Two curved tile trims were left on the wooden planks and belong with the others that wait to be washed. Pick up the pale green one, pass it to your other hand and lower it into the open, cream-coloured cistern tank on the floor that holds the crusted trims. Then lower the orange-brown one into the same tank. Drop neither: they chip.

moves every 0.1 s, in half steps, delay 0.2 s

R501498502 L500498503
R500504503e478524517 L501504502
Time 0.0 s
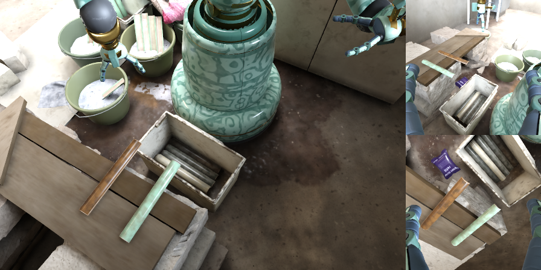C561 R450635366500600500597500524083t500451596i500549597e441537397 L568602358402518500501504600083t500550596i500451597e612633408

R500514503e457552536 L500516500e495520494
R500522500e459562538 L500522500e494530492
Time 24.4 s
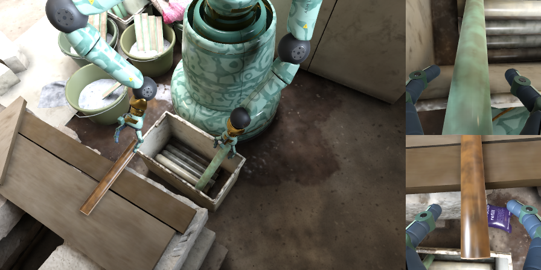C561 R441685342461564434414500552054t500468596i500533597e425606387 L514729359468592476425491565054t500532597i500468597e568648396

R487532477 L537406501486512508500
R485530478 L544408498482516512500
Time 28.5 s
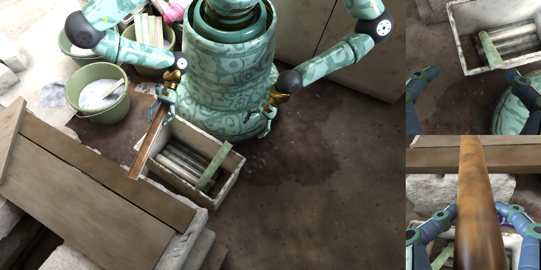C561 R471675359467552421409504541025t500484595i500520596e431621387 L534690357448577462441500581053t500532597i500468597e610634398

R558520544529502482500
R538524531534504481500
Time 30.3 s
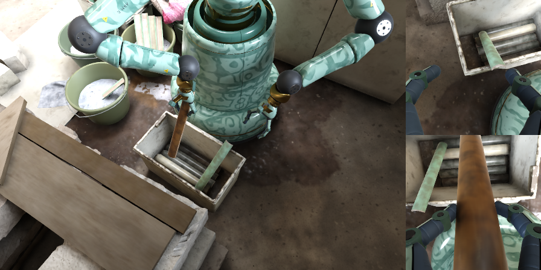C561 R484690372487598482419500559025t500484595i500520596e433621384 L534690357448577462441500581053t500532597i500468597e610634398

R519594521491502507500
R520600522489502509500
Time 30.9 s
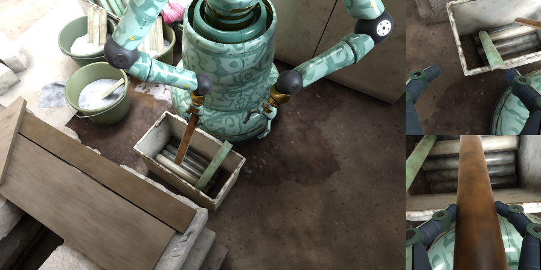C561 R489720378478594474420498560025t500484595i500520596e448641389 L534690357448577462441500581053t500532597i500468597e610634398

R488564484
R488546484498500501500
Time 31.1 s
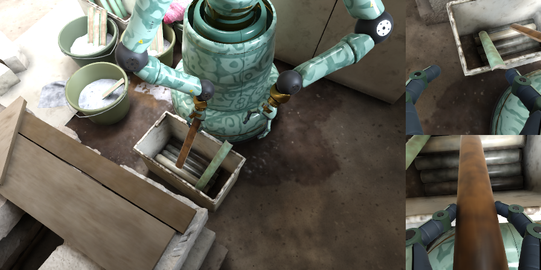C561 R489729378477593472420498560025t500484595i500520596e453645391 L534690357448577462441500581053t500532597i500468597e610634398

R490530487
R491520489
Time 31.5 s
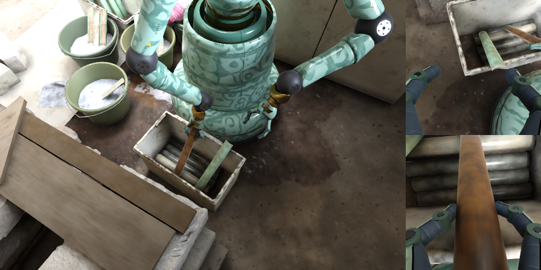C561 R486737375476593472420498560025t500484595i500520596e458648391 L535690357448577462441500581053t500532597i500468597e610634398

R495512494502500499500
hold
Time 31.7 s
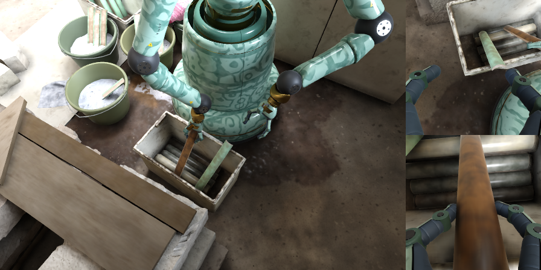C561 R486739374476593472420498560025t500484595i500520596e459648391 L535690357448577462441500581053t500532597i500468597e610634398

R499500498
hold
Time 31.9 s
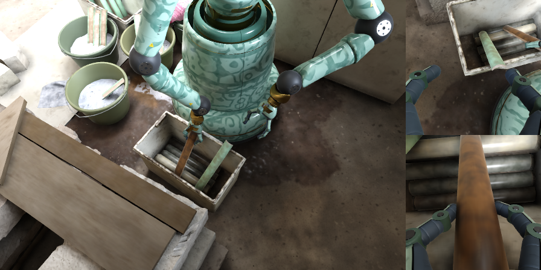C561 R485740373477593472420498560025t500484595i500520596e459648390 L534690357448577462441500581053t500532597i500468597e610634398

hold
Rt500526486i500461473
Rt500510497i500483495
Rt500499500i500501500
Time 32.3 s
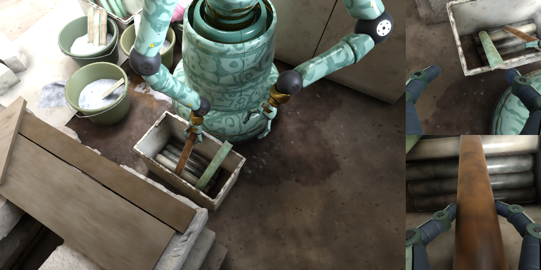C561 R485740373477593472420498560025t500484595i500520596e459648390 L534690357448577462441500581053t500532597i500468597e610634398

Rt500497500i500503500
Rt500496500i500504500
Rt500487500i500512500
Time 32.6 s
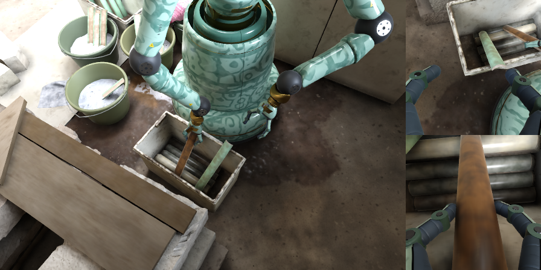C561 R485740373477593472420498560029t500482595i500522596e459648390 L534690357448577462441500581053t500532597i500468597e610634398

Rt500487501i500510500
Rt500491501i500507500
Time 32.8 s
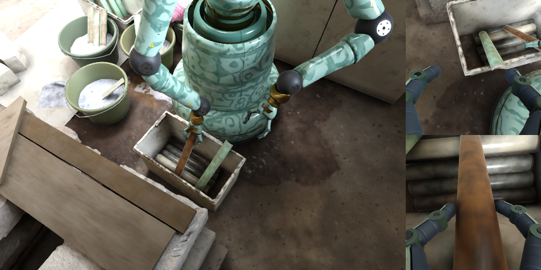C561 R485740373477593472420498560034t500479595i500524596e459648390 L534690357448577462441500581053t500532597i500468597e610634398

Ri500502500
hold
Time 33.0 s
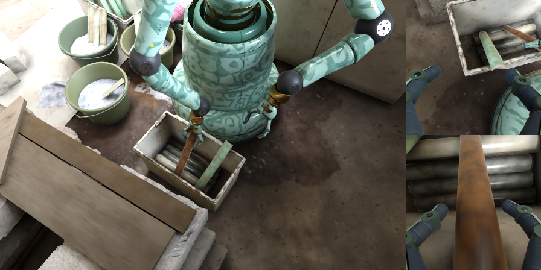C561 R485740373477593472420498560051t500469596i500531597e459648390 L535690357448577462441500581053t500532597i500468597e610634398

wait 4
R500494500
R500476500
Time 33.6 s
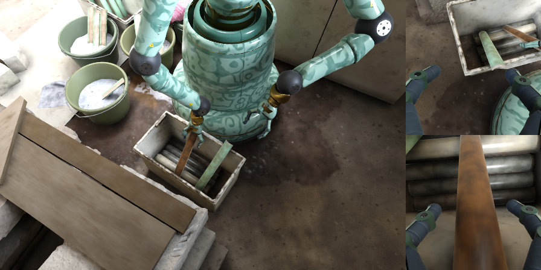C561 R485740373477593472420498560054t500468596i500532597e459648390 L534690357448577462441500581053t500532597i500468597e610634398

R500456500
R500432500
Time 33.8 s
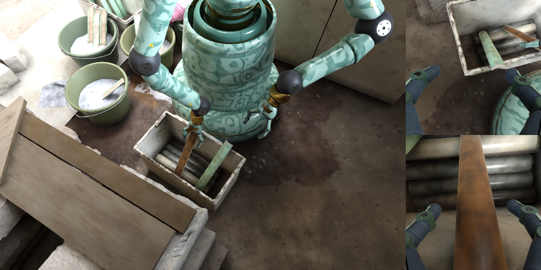C561 R485738373477593472420498560054t500468596i500532597e458647390 L535690357448577462441500581053t500532597i500468597e610634398

R499414498498500501500
R495404494492500503500
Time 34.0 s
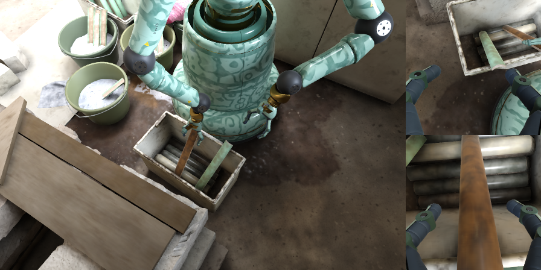C561 R485729373477593472420498560054t500468596i500532597e453644389 L534690357448577462441500581053t500532597i500468597e610634398

R491402489489500506500
R486404483486502508500
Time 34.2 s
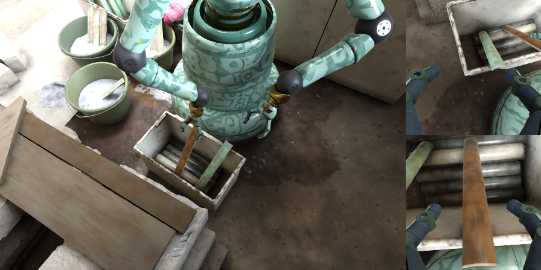C561 R485721372476592470420498560054t500468596i500532597e448640388 L534690357448577462441500581053t500532597i500468597e610634398

R483408478482502512500
R481410476478500515500
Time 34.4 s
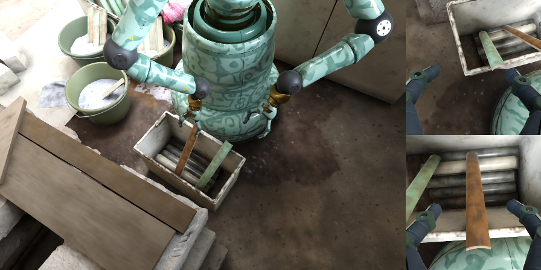C561 R483711370473590466420499560054t500468596i500532597e443636387 L534690357448577462441500581053t500532597i500468597e610634398

R481416476478500515500
R484432480483500511500
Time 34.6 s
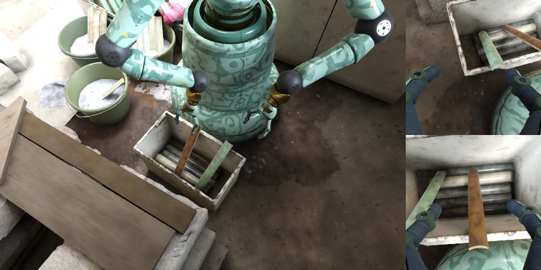C561 R481699367467584457420499561054t500468596i500532597e440633386 L534690357448577462441500581053t500532597i500468597e610634398

R488450484487500510500
R494472492
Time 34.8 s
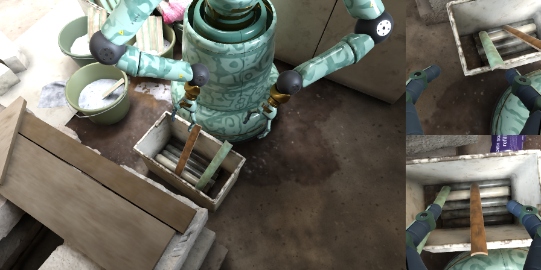C561 R479692365464580453420500561054t500468596i500532597e438630386 L534690357448577462441500581053t500532597i500468597e610634398

R499490498
hold
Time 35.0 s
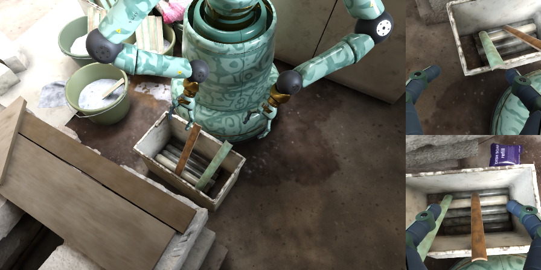C561 R479690364462579451421500561054t500468596i500532597e438629385 L534690357448577462441500581053t500532597i500468597e610634398

hold
hold
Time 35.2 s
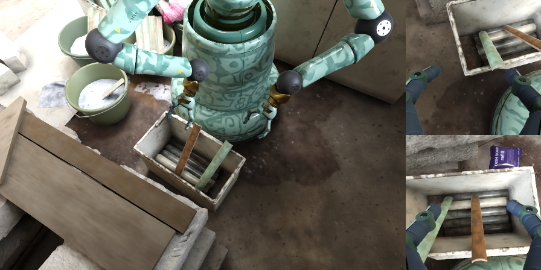C561 R479690364462579451421499561054t500468596i500532597e438629385 L534690357448577462441500581053t500532597i500468597e610634398

hold
hold
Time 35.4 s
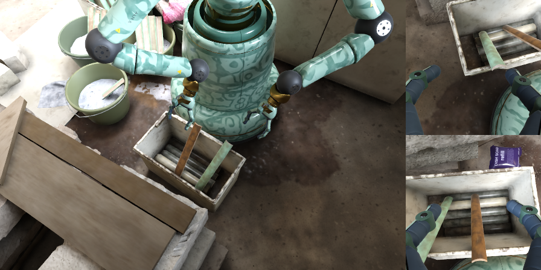C561 R479690364462579451421499561054t500468596i500532597e438629385 L534690357448577462441500581053t500532597i500468597e610634398

hold
hold
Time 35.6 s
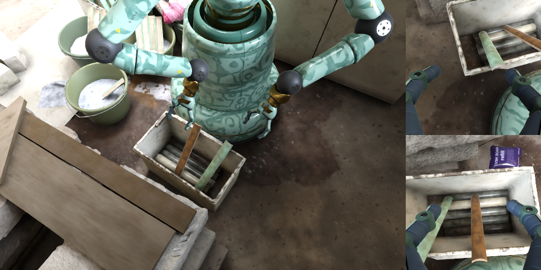C561 R479690364462579451420499561054t500468596i500532597e438629385 L534690357448577462441500581053t500532597i500468597e610634398

hold
hold
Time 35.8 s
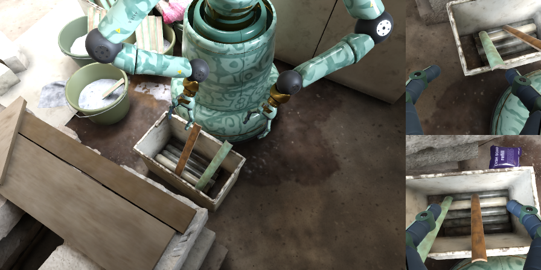C561 R479690364462579451420499561054t500468596i500532597e438629385 L534690357448577462441500581053t500532597i500468597e610634398

hold
hold
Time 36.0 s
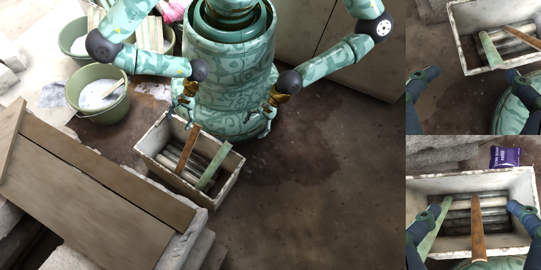C561 R479690364462579451420499561054t500468596i500532597e438629385 L534690357448577462441500581053t500532597i500468597e610634398

hold
hold
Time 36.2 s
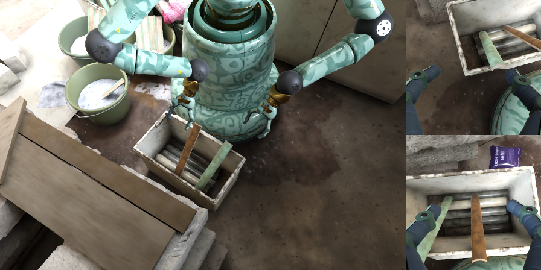C561 R479690364462579451420499561054t500468596i500532597e438629385 L534690357448577462441500581053t500532597i500468597e610634398

hold
hold
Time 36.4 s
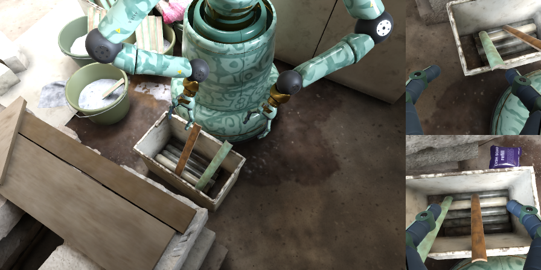C561 R479690364462579451420499561054t500468596i500532597e438629385 L534690357448577462441500581053t500532597i500468597e610634398

done
